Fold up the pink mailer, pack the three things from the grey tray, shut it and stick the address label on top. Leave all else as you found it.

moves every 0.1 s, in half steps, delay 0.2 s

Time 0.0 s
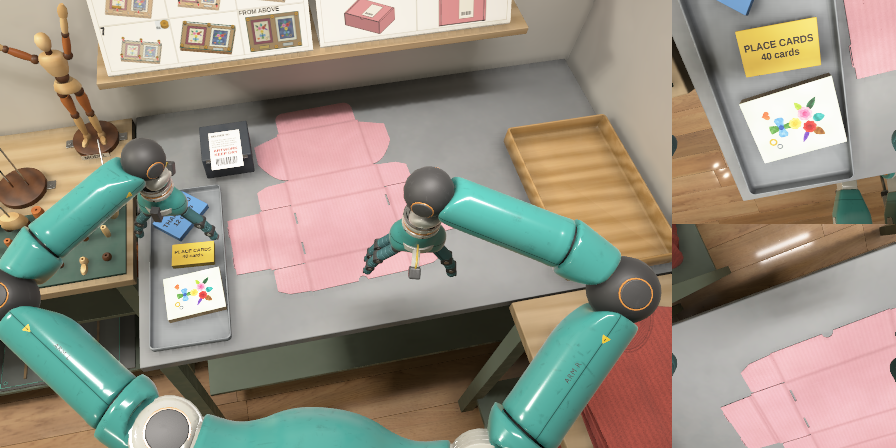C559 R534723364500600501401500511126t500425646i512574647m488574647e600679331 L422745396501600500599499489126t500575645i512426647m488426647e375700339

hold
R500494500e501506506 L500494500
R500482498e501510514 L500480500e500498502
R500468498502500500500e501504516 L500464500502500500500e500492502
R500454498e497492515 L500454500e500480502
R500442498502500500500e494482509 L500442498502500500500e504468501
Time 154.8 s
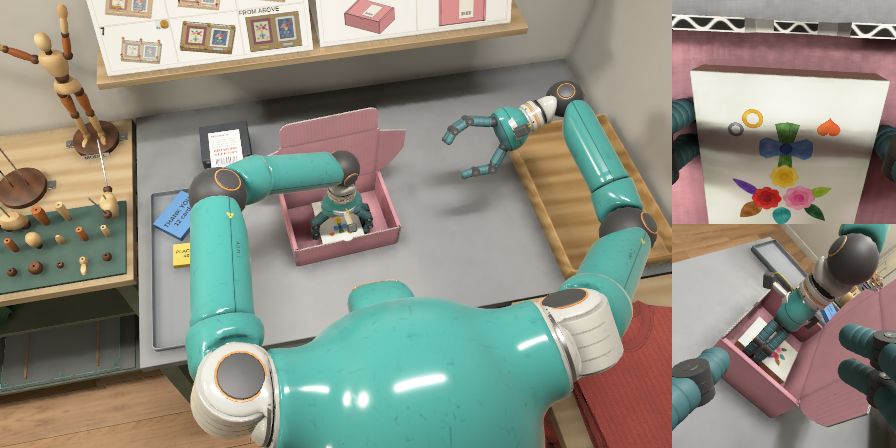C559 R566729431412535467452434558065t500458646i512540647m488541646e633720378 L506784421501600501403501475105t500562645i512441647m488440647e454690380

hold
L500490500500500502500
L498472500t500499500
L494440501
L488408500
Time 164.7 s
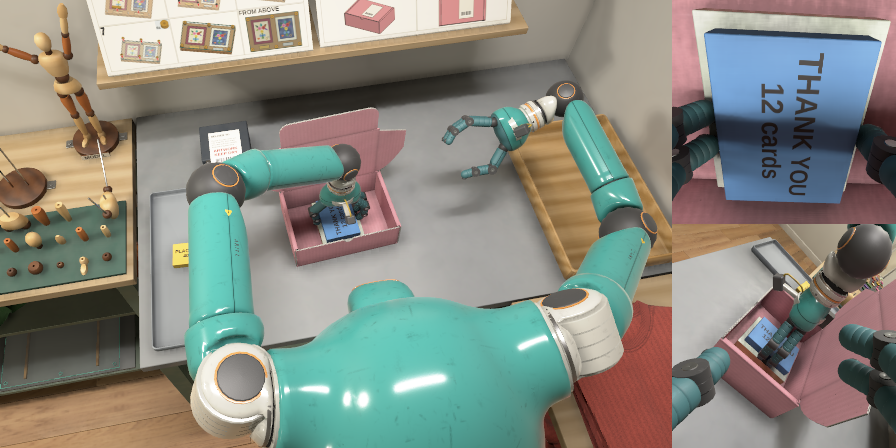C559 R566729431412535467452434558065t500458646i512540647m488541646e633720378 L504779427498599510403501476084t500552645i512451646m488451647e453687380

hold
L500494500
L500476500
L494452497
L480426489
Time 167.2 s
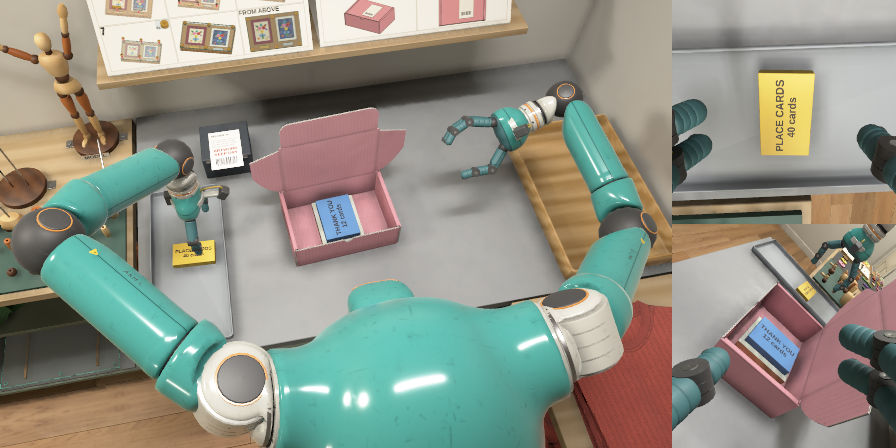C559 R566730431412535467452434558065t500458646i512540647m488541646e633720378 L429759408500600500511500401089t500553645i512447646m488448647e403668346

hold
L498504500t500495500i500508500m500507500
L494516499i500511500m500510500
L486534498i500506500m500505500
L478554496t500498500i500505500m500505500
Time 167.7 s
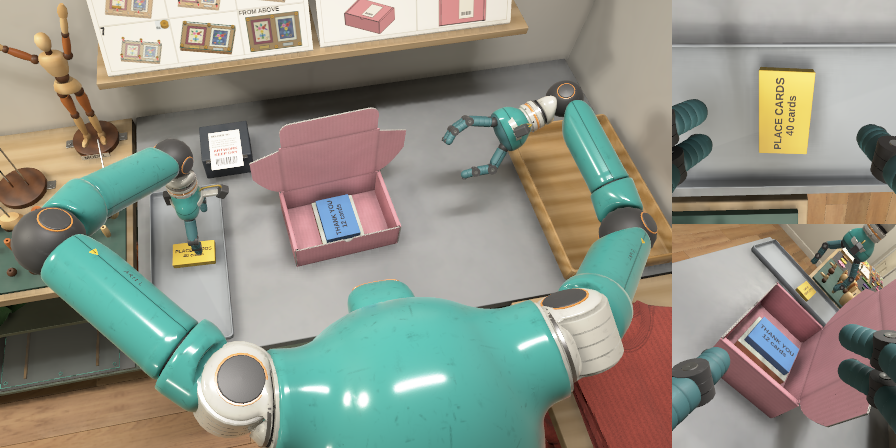C559 R566729431412535467452434558065t500458646i512540647m488541646e633720378 L428760408500600500512500401086t500552645i512449646m488449647e403668346

L472566495
L475566494t500498500
L483560495t500496500e503528509
L490550498502498500500t500496500
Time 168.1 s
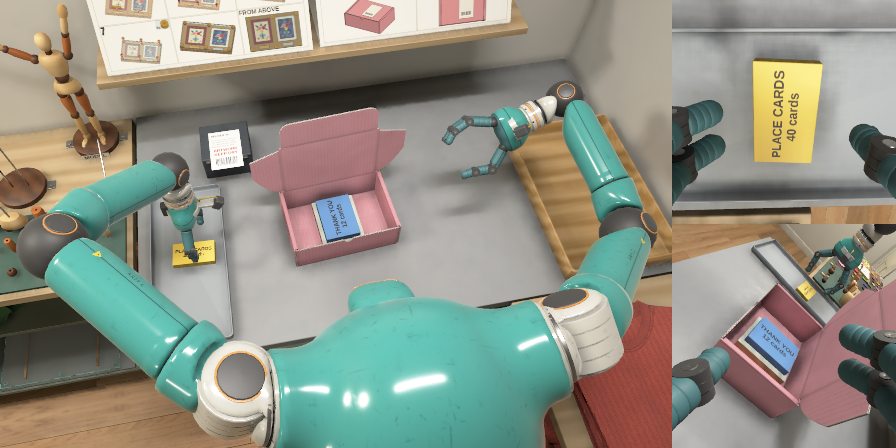C559 R566730431412535467452434558065t500458646i512540647m488541646e633720378 L424770407500600499512499401074t500548645i512457646m488457647e403674347

L496538499t500499500i500502500m500502500
L500526498500500500500t500495500i500505500m500505500
L500514500t500498500i500500501m500499500
Lm500499500
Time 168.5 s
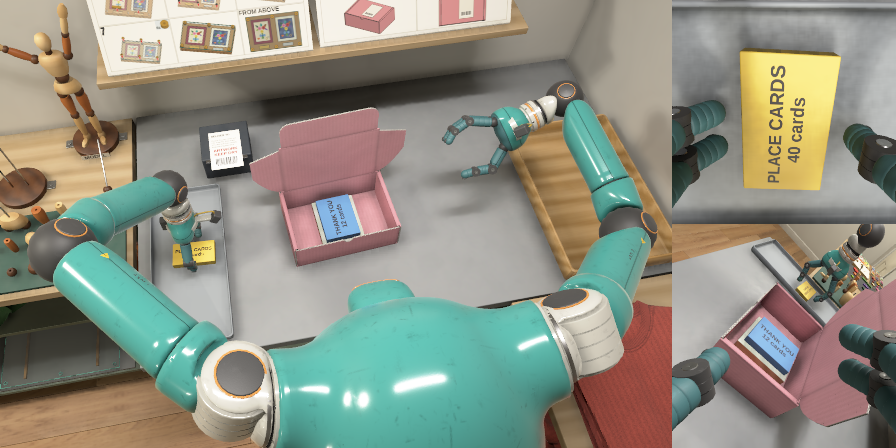C559 R566729431412535467452434558065t500458646i512540647m488541646e633720378 L421781407500600500513500401070t500545645i512458646m488458647e403680349

Li500498500m500498500
Li500498500
hold
Lt500495500i500505500m500505500
hold
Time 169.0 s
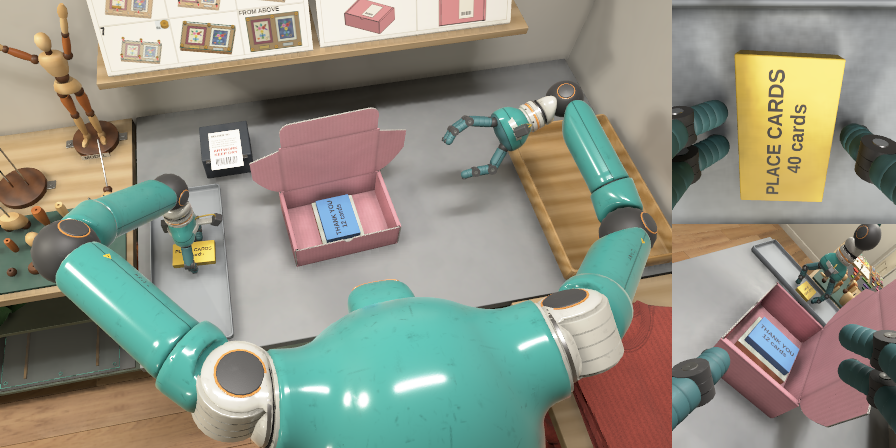C559 R566730431412535467452434558065t500458646i512540647m488541646e633720378 L421783407500600500513500401067t500543645i512459647m488459647e403681349

Lt500495500m500505500
Lt500495500i500505500m500505500
Lt500495500i500505500m500505500
Lt500495500i500505500m500505500
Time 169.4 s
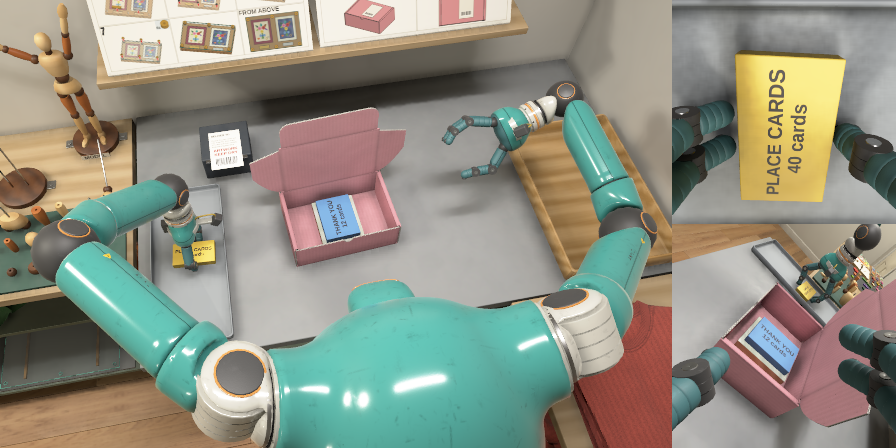C559 R566730431412535467452434558065t500458646i512540647m488541646e633720378 L421783407500600500513500401057t500538645i512463647m488463647e403681349

Lt500501500i500505500m500501500
Lt500496499i500503499m500503499
Lt500491498i500505499m500506499
Lt500486497i500508498m500509498
hold
Lt500487498i500509499m500510499
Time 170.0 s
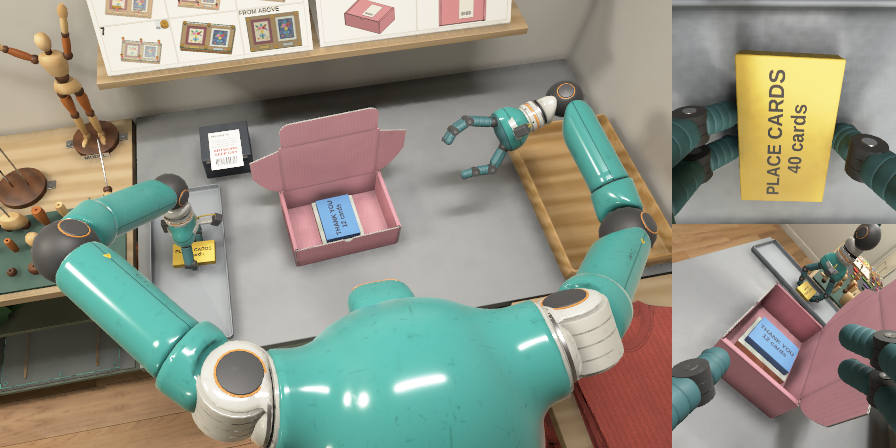C559 R566730431412535467452434558065t500458646i512540647m488541646e633720378 L421783407500600500513500401051t500535645i512467646m488467646e404681349

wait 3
L500494500
L500484500
L504466501500506500500
L510452500500514500500
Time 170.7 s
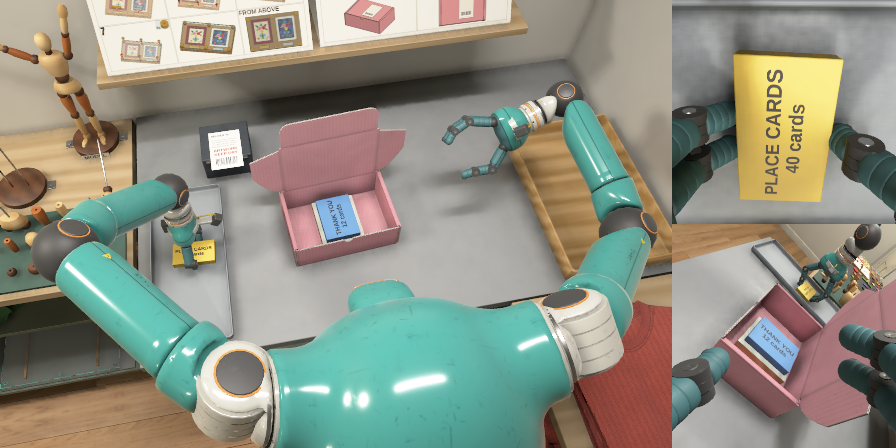C559 R566730431412535467452434558065t500458646i512540647m488541646e633720378 L421783407500600500513500401050t500534645i512467647m488467647e403681349

L522446500500528500500
L537446498500544500500e502468498
L547450498498556498500e508470503
L551454498498564498500e509476506
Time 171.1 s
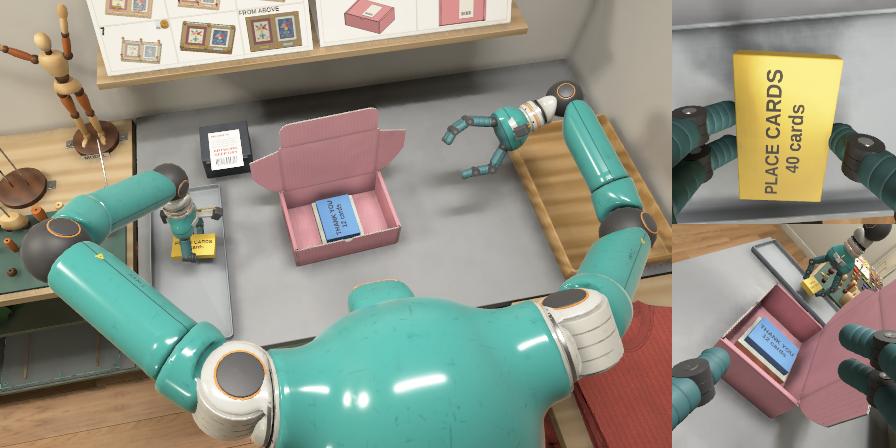C559 R566729431412535467452434558065t500458646i512540647m488541646e633720378 L424774407500600500501500400050t500534645i512467647m488467647e402676347

L555454501500566500500
L559462499500564500500
L572468506500560498500
L585476512498554498500
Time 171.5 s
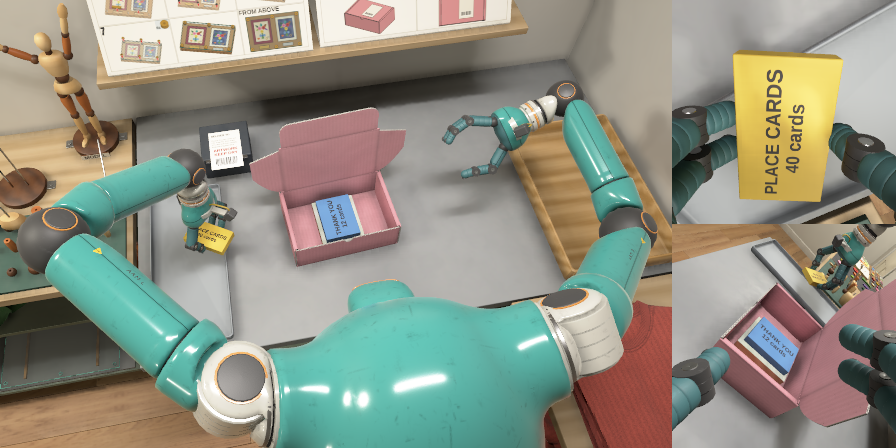C559 R566729431412535467452434558065t500458646i512540647m488541646e633720378 L435763406500600500456500410050t500534645i512467647m488467647e404670348

L604486523498548500500e556496556
L619496529500542500500e572500566
L627500531500540500500e580510566
L628502533500540500500e587516563
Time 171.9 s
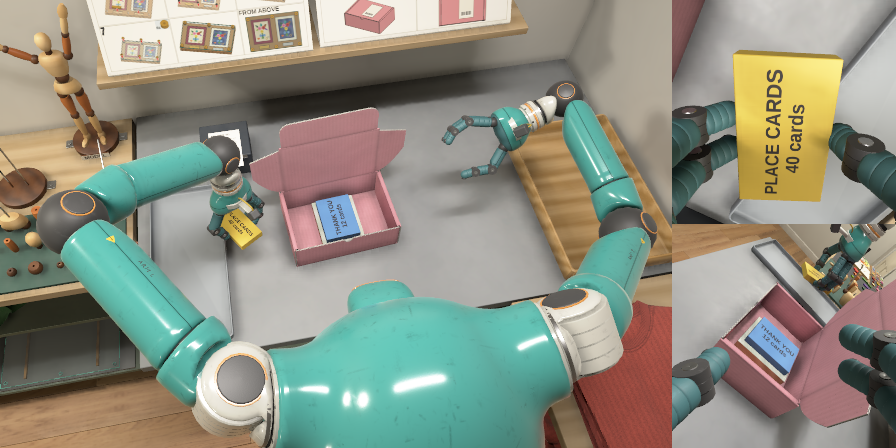C559 R566729431412535467452434558065t500458646i512540647m488541646e633720378 L453758409500600500424500435050t500534645i512467647m488467647e412669356

L626504535500538498500e594518558
L622510534500534498500e597524552
L611518538502526498500e596532544
L597534540502518500500e594544536
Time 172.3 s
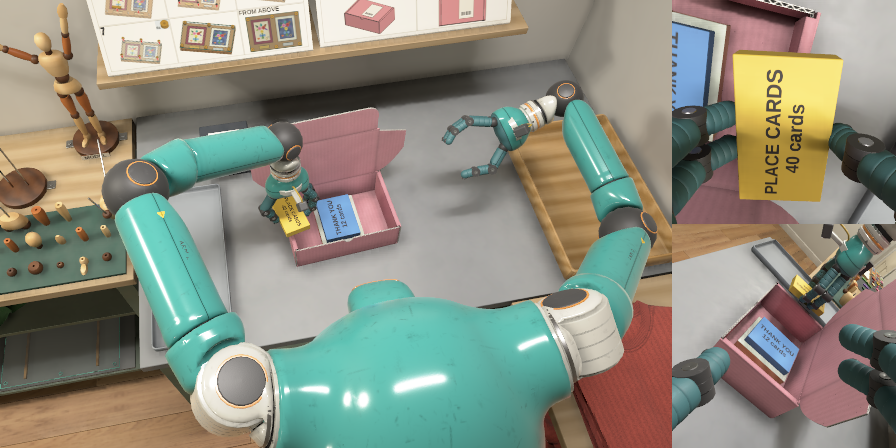C559 R566730431413535467452434558065t500458646i512540647m488541646e633720378 L481758417500600499408500461050t500534645i512467647m488467647e431672371

L569550534500510500500e575548524
L541558523e553548513
L516554511e528538505
L506540503
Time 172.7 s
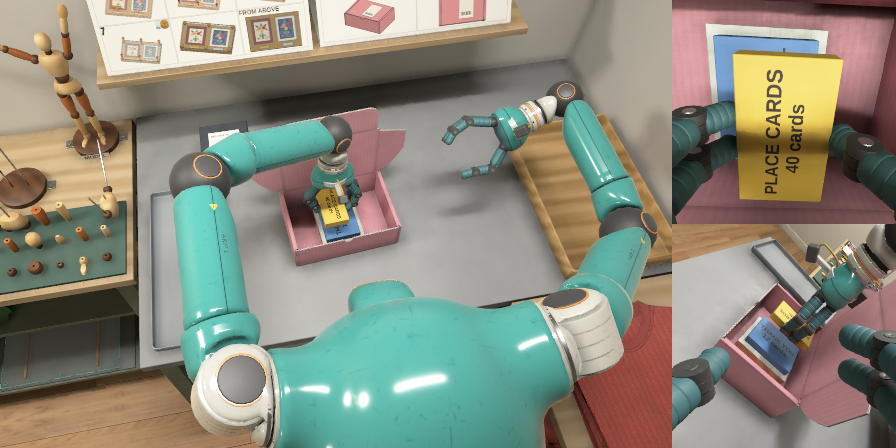C559 R566730431412535467452434558065t500458646i512540647m488541646e633720378 L502765426500600499403499476050t500534645i512467647m488467647e450680379

L500530500
L500516500
L498506500
hold
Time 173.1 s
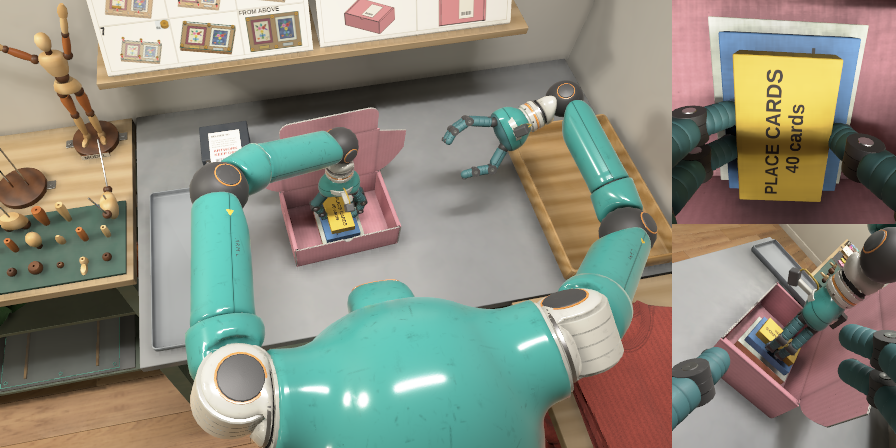C559 R566730431412535467452434558065t500458646i512540647m488541646e633720378 L504775427500600499403500475050t500534645i512467647m488467647e455687380

hold
hold
L500500500500500500500
hold
hold
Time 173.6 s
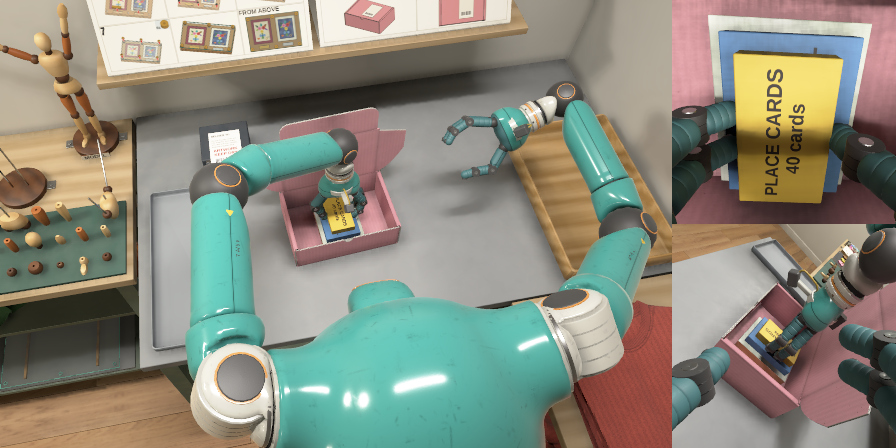C559 R566730431412535467452434558065t500458646i512540647m488541646e633720378 L504775427500600500403500476049t500534645i512467647m488467647e455687380

hold
L500500500
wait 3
Rt500501500i500499500m500499500 Lt500489498m500510498
Rt500509500i500491500m500491500 Lt500495499i500505499m500505499
Rt500512500i500488500m500488500 Lt500501500i500499500m500499500
Rt500504500i500497500m500497500 Lt500501500i500498500m500498500
Rt500509498i500493499m500493499 Lt500502500i500497500m500497500
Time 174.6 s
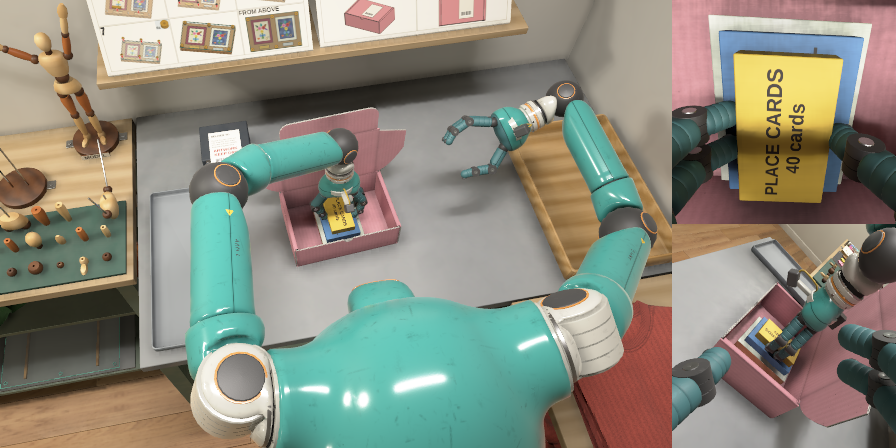C559 R566729431412535467452434558061t500461646i512538647m488539646e633720378 L504775427500600500403500476050t500534645i512467647m488467647e455687380

Rt500504500i500496500m500496500 Lt500503500i500496500m500496500
Rt500509498i500493499m500493499 Lt500505500i500495500m500496500
Rt500519495i500485497m500485497 Li500497500
Rt500504500i500497500m500497500
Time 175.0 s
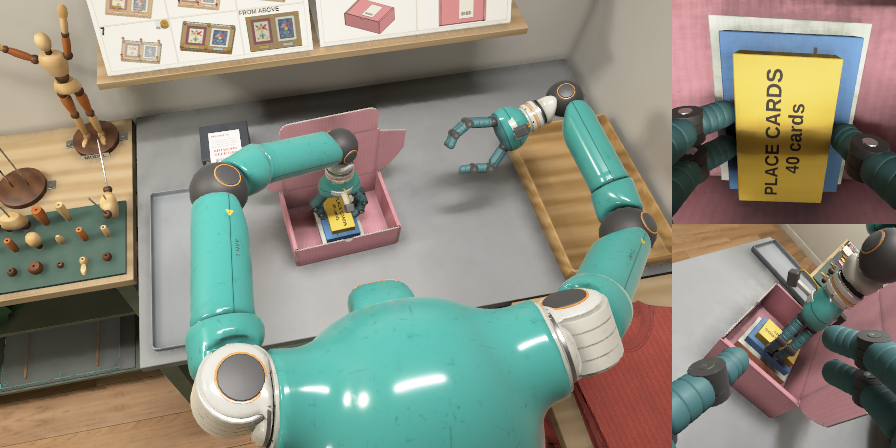C559 R566729431412535467452434558041t500471645i512529646m488530646e633720378 L504775427500600500403500476056t500537645i512464647m488464647e455687380

Rt500493502i500504501m500503501
Rm500507502
hold
hold
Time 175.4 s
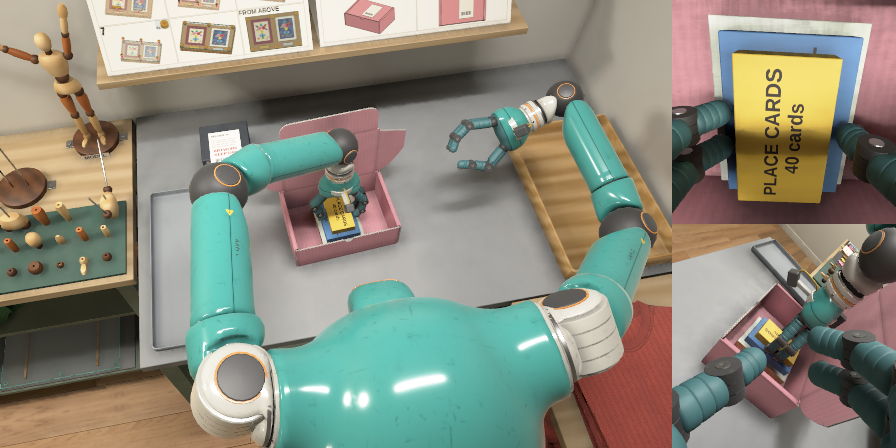C559 R566729431412535467452434558028t500478644i512523646m488524646e633720378 L504775427500600500403500476062t500541645i512461647m488461647e455687380

L500492500
L498478500
L492454497497494495500
L483434493494488489500
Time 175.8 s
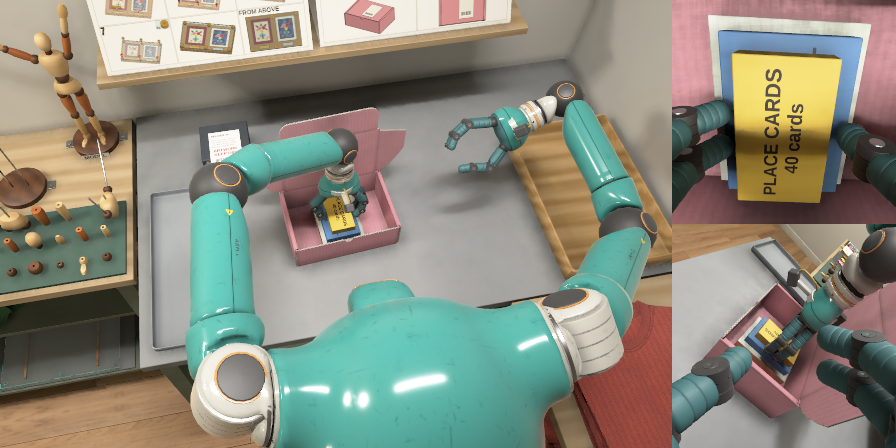C559 R566730431412535467452434558039t500472645i512527646m488527647e633720378 L504774427500600500403500476062t500541645i512461647m488461647e454687380

L470430487490480476500
L457438479484468463500
L448446473479460456500e385496457
L444450471477458452500e387504447
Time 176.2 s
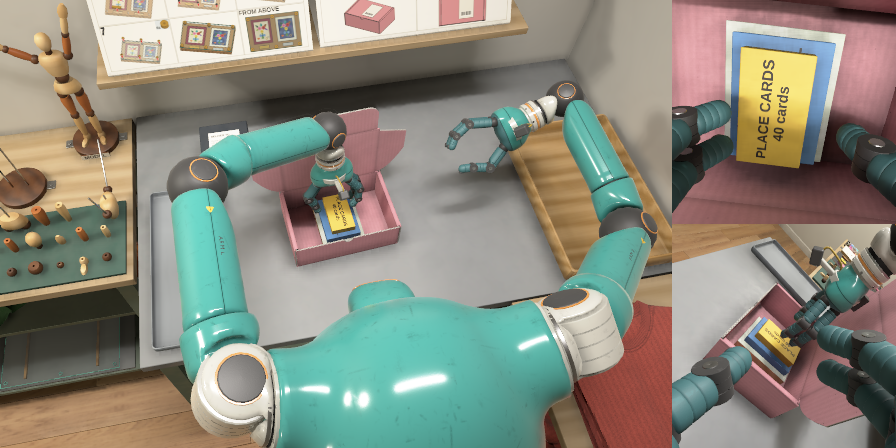C559 R566729431412535467452434558039t500472645i512528646m488528647e633720378 L501762425510599497406508467062t500541645i512461647m488461647e445681377

L444452473476458449500
L445454479476456449500
L447456489476456449500
L447454502478458450500
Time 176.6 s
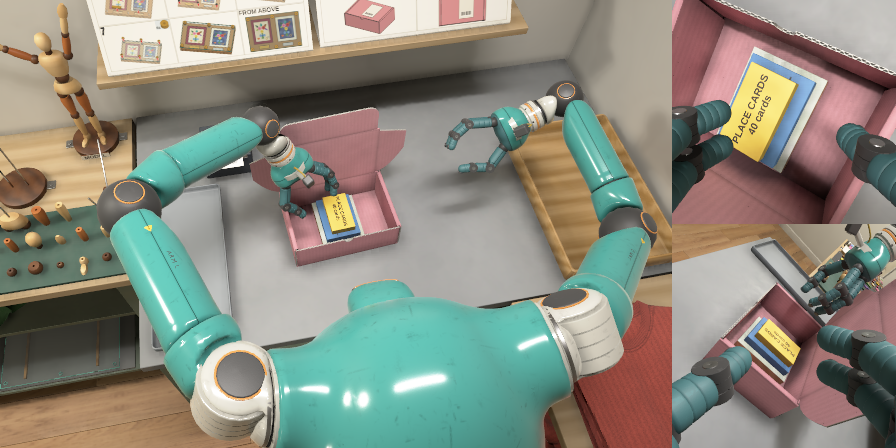C559 R566729431412535467452434558039t500472645i512528646m488528647e633720378 L490750419546588491428531438062t500541645i512461647m488461647e420682365

R493498505494502501500 L448454508477458452500
R482494511485508504500 L450454508475456451500e449546439
R464490522470518509500 L452456510478456450500e456562436
R446486534455528513500 L452456510478456450500e462570433
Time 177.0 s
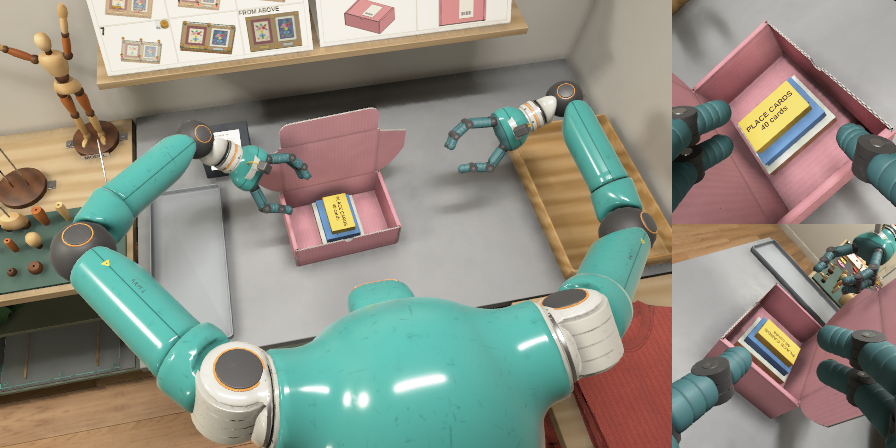C559 R565729431412534467452435559039t500472645i512528646m488528647e633720378 L479739418578563499467540414062t500541645i512461647m488461647e405689351

R430480541447532516500 L459456518478458450500e475572439
R426478545441536517500 L467460527478456450500e486578447
R428478545441536515500 L478466537477458452500e501580460
R430480543443536515500 L489470545479460454500e512580474
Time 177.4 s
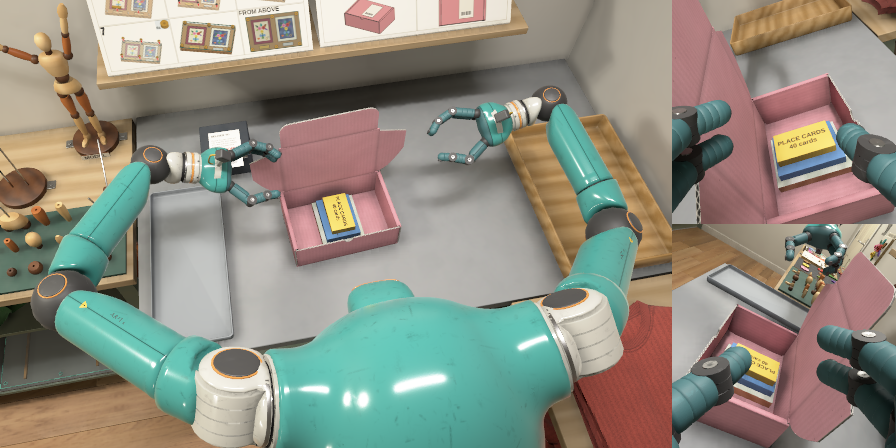C559 R554726438405518475470454583039t500472645i512528646m488528647e628723380 L469728421593532520510529405062t500541645i512461647m488461647e397703337

R442482535453530513500 L495474542484468463500e519568483
R460490522468520509500 L499484530490478474500e518552491
R478492513483512505500 L501490518494486485500e511530494
R491500505491506503500 L501500506
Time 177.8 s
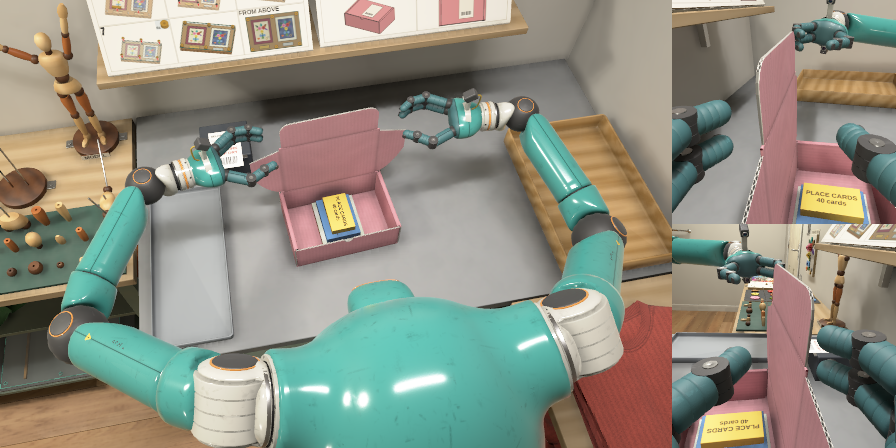C559 R539721447400503496496491600039t500472645i512528646m488528647e624728380 L465721430590505544543506410062t500541645i512461647m488461647e399719331

hold
L500500500
hold
hold
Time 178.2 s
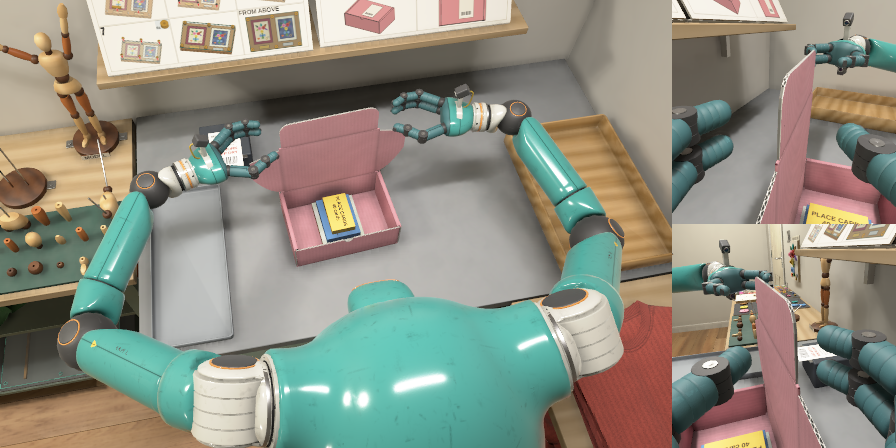C559 R536720449400500501501500600039t500472645i512528646m488528647e623729379 L465719433587500549549501413062t500541645i512461647m488461647e400723330

R496500501t500505500i500495500m500495500 L504500501t500495500i500505500m500505500
R492500501 L510500504e508510503
R484498501t500505500m500495500 L515500507502500500500t500495500i500505500m500505500e513516508
R477498502502500500500t500505500i500496500m500495500 L521500509t500495500i500505500m500505500e515516510
R473498504t500505500i500496500m500495500 L525500510t500495500i500505500m500505500e516516513
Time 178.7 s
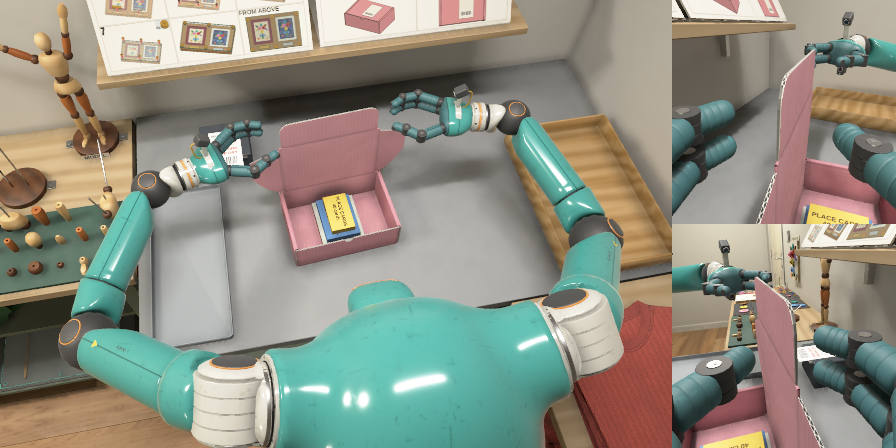C559 R535720449400500501501499600032t500475645i512524646m488524647e623729380 L466719433587500549549501413056t500537645i512464647m488464647e401723331

R471498503t500505500i500496500m500495500 L527500510t500495500i500505500m500505500e520518513
R471500501t500505500i500496500m500495500 L524500512t500495500i500506500m500505500e518512515
R471500501t500505500i500496500m500495500 L524498514t500495500i500506500m500506500
R473500502t500505500i500496500m500495500 L524500512t500495500i500506500m500506500
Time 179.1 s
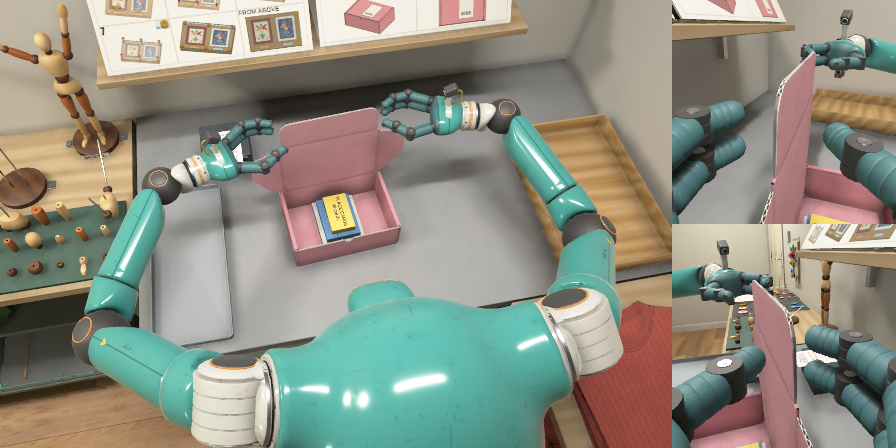C559 R529719449400500501501499600021t500481645i512520646m488519647e620729381 L471720435587500549549501413045t500532646i512469647m488469647e405727333

R475498502t500505500i500496500m500495500 L523500510t500495500i500506500m500506500
R482500501t500505500i500496500m500495500 L515500508t500495500i500506500m500506500
R488502500t500505500i500496500m500495500 L509500506t500495500i500506500m500506500
Rt500505500i500496500m500495500 Lt500495500i500506500m500506500
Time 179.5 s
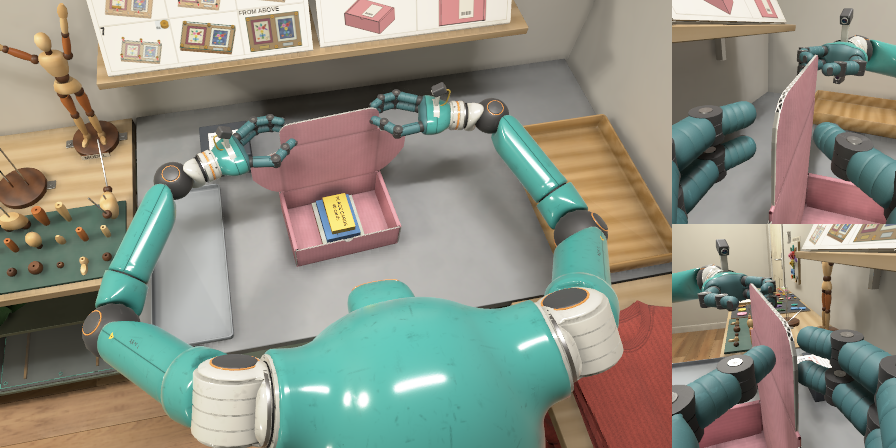C559 R523719449400500501501499600010t500487645i512515646m488513647e616730383 L476719438587500549549501413032t500526646i512476647m488476647e407728337

Rt500505500i500496500m500495500 L502500500t500495500i500506500m500506500
Rt500499500i500495500m500499500 Lt500495500i500506500m500506500
Rt500499500i500495500 Lt500495500i500506500m500506500
Rt500505498i500498499m500495498 Lt500495500i500506500m500506500
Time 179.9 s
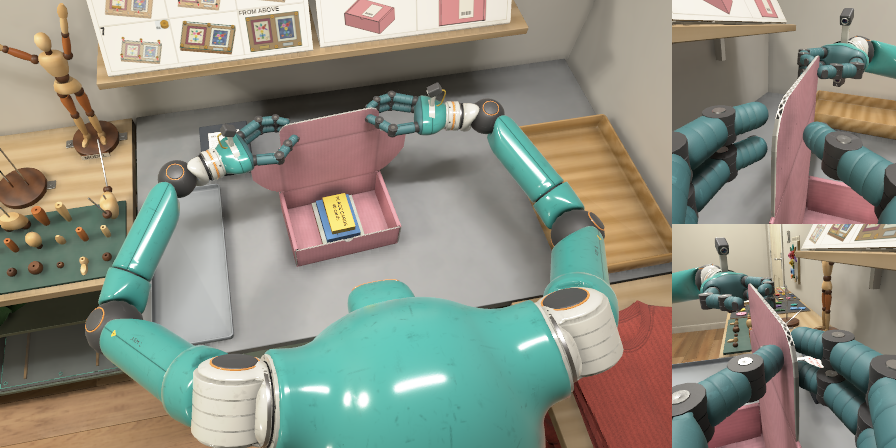C559 R522719449400500501501499600001t500492646i512511646m488509647e616730383 L477719439587500549549501413019t500520645i512483647m488483647e408728338

Rt500515494i500494497m500489496 Lt500495500i500506500m500506500
Rt500521489i500488494m500484493 Lt500495500i500506500m500506500
Rt500521488i500485493m500482491 Lt500495500i500506500m500506500
Lt500495500i500502499
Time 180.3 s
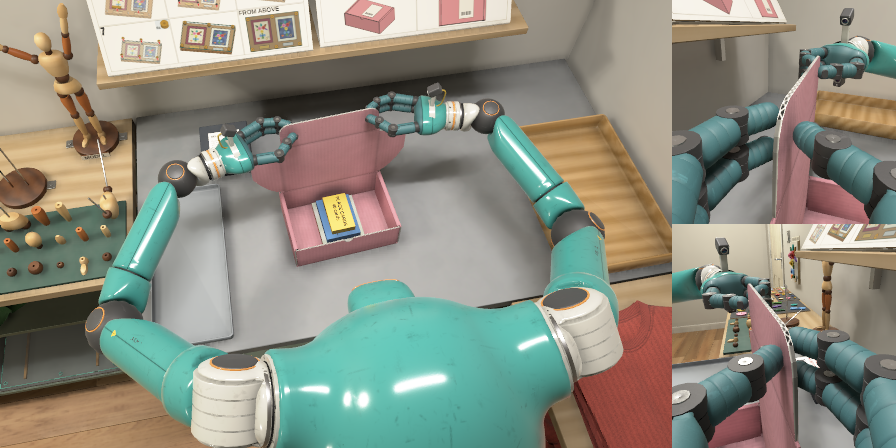C559 R522719449400500501501499600000t500493645i512509647m488508647e616730383 L477719439587500549549501413006t500513645i512490647m488490647e408728338

Ri500485493 Lt500496498i500504498m500504498
Rm500482491 Lt500489494i500510495m500510495
R500500500502500498500 L502502498502500502500t500482490i500516492m500515492
R501500496514502498500 L501502494513498506500t500481489i500518491m500517491
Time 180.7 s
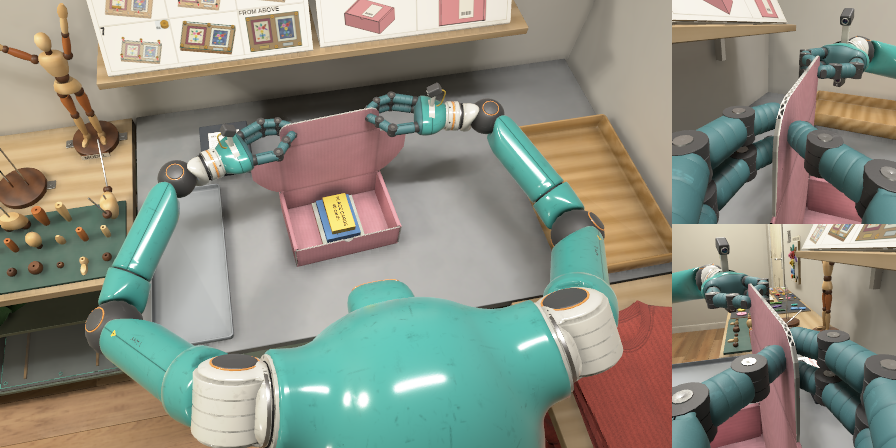C559 R522719449400500501501498600000t500494645i512509646m488508647e615730383 L477719439587500549549501413000t500510646i512493647m488493647e408728338

R504502490531502499500 L502502488526498514500
R505504481553504498500 L503506482546496526500
R506508477570506495500 L504508476561494534500
R506512475578508494500e515530468 L506514475569492540500m500515492e499530467
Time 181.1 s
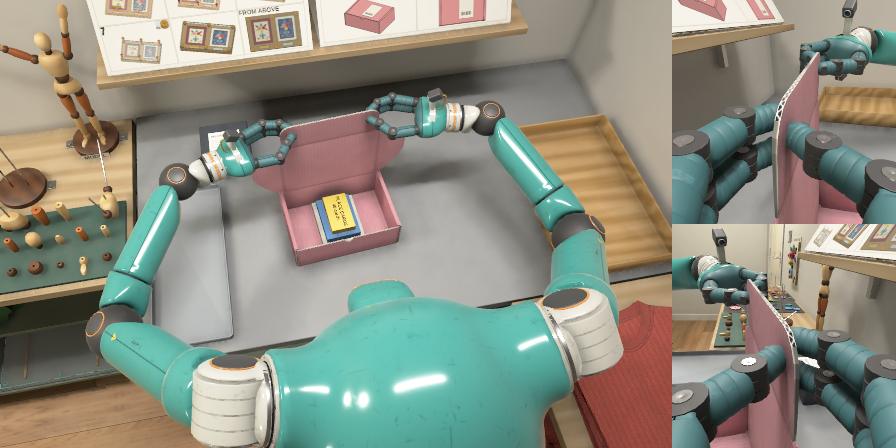C559 R522720448400500502502482598000t500494645i512509646m488507647e616731382 L478719437587500550549518415000t500508644i512493647m488495647e408729336

R506516475582508493500i500483492m500484492 L506520475572492544500e502530466
R506522479582508491500 L504526476572492546500e507534467
R505526481583510489500 L503530480570492546500i500520490e511538467
R505528485583510487500 L503534484569492548500e515538468
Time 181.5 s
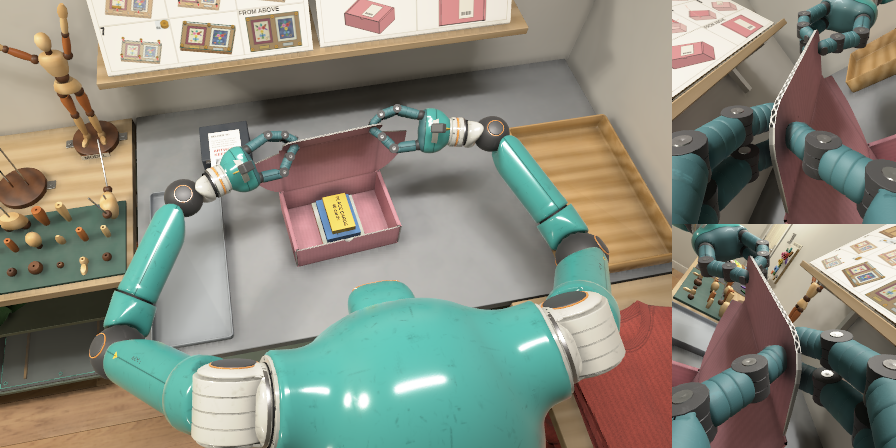C559 R523722442400500507506430571000t500494645i512510646m488507647e619738375 L479721432584500555540570440000t500508644i512492647m488495647e409735330

R504528487583508487500 L500534486569492548500e519536471
R501528492583508487500 L499534492569492550500
R501530496581510485500 L499538496567492551500
R500528500582510483500 L498538502567490551500
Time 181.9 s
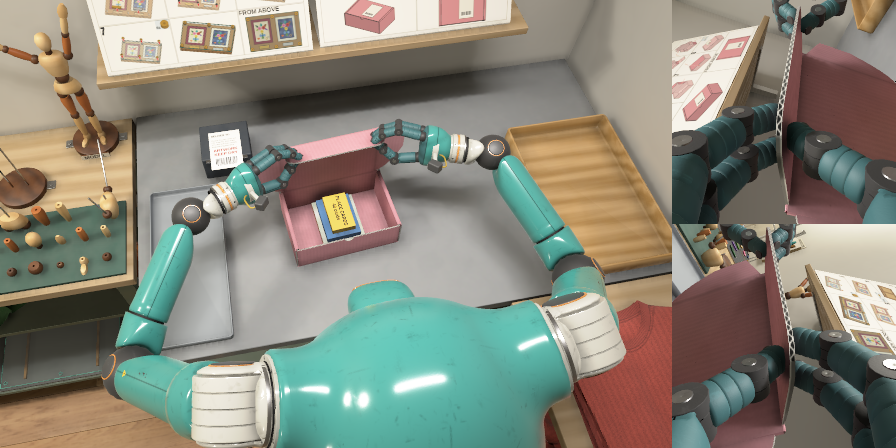C559 R524728439401500514503402517000t500494645i512509646m488507647e618746368 L480727428580499559511598486000t500508644i512493646m488495647e412744323

R499528504582508483500 L497536506567490551500
R498528510580508483500 L496536512564490553500t500482491i500518492
R496526513580510481500t500521489i500486494e480516487 L495534517564490555500
R495522517580510481500e481512491 L495530519564490555500
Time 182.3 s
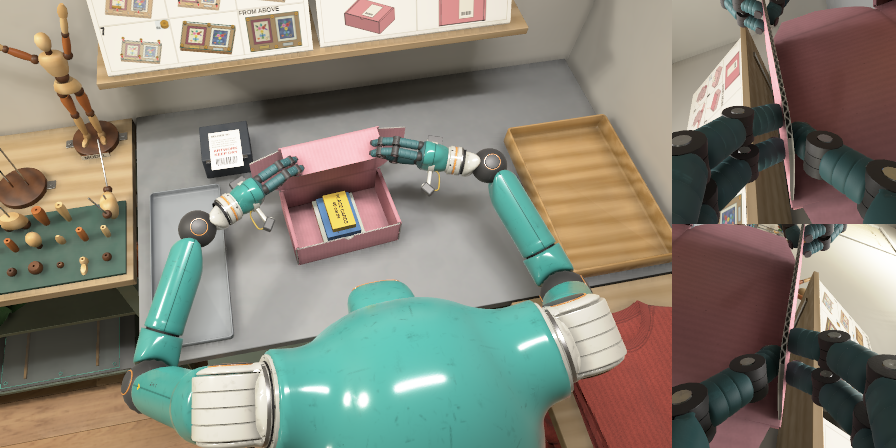C559 R524735439402500519492410458000t500493645i512508645m488506647e613752362 L480734428577500564473590533000t500509645i512493646m488496646e419751319

R497522520574510480500 L495528519558492552500t500480489i500517493m500514493
R497518516557508483500 L495522517546492542500
R498510512540504488500t500523487m500486493 L493514515532494529500
R497504506521502493500 L494510509516496515500
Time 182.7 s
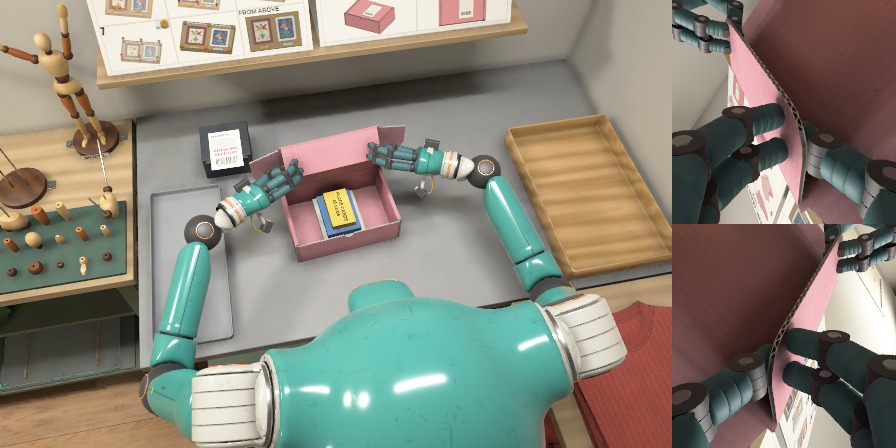C559 R523740443403500525478448417000t500491646i512508645m488505646e608756360 L479740432573500568442552563000t500511646i512493647m488496646e426756319

R498500502505502497500
R501496496488500502500i500486494m500487494 L498502498489498494500t500478488i500519491m500513494
R502494490473498506500 L499498494476500484500e478490496
R505488485453496513500 L500492488462502472500
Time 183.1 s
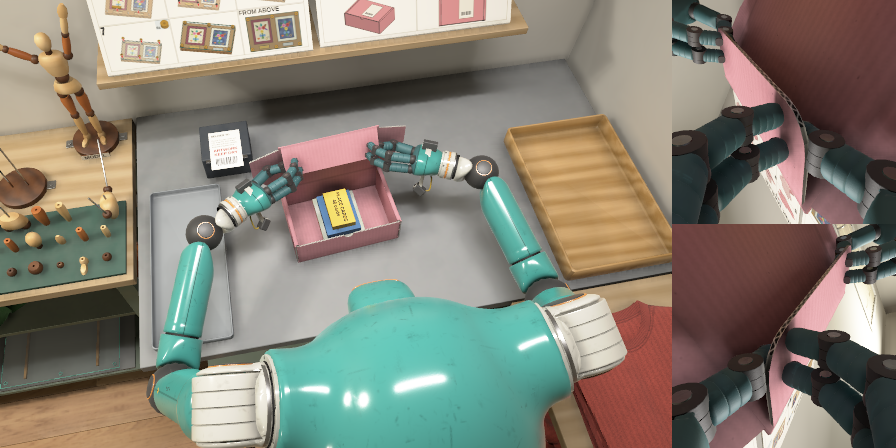C559 R523741444404500526476459412000t500491646i512509645m488505646e606756360 L479740433572499569438541567000t500511646i512492647m488496646e428757320

R505482483437496516500 L503484484448504459500
R505476483428494519500 L503480484441504452500
R505474485426494518500 L502476486439504450500
R504472488424492518500e528478513 L502474488437506451500i500516493e467472505
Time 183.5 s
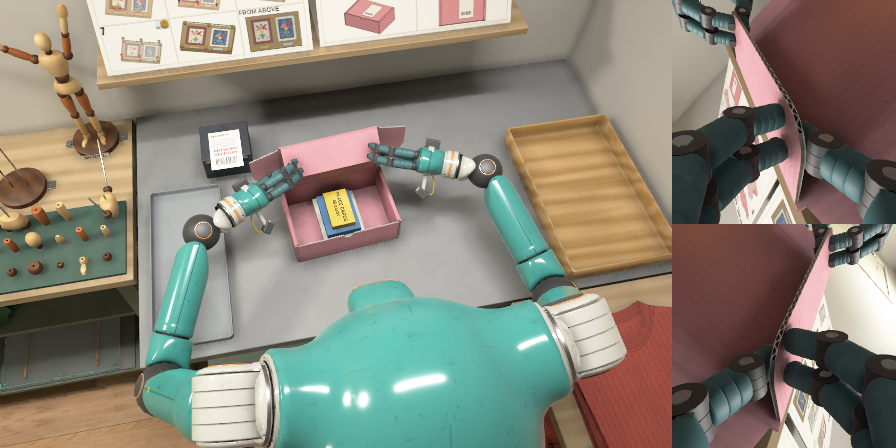C559 R524738441403501523484427434000t500492646i512507645m488506646e610755360 L480738430575500566454573551000t500510646i512494646m488496646e424755319

R503472492428492517500t500523486i500489495 L501474492441506454500e466470509
R503478496443496513500 L501480496453504464500
R502486498462498508500 L500488498469504477500
R500492500481498505500t500522487i500488495m500484492 L500494498486502488500
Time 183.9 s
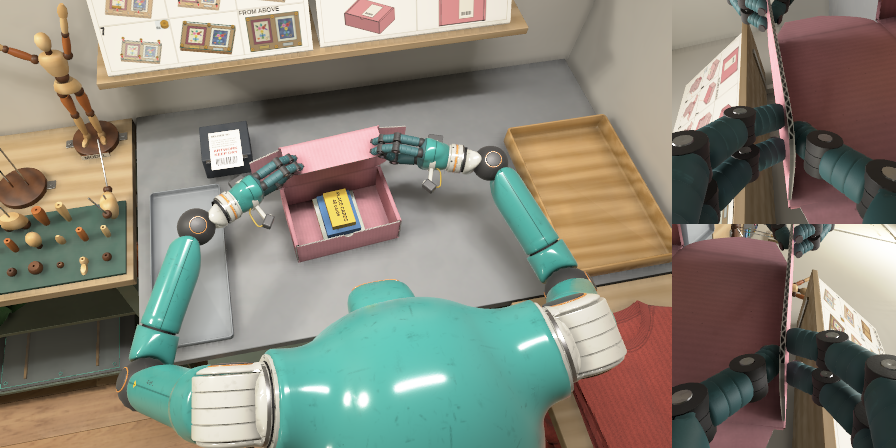C559 R524732438401501517496402481000t500493645i512508645m488507647e615751363 L480732428578500563488598515000t500509645i512494646m488495647e417750320

R500496500
L498502500498498500500m500515492
hold
R500500500
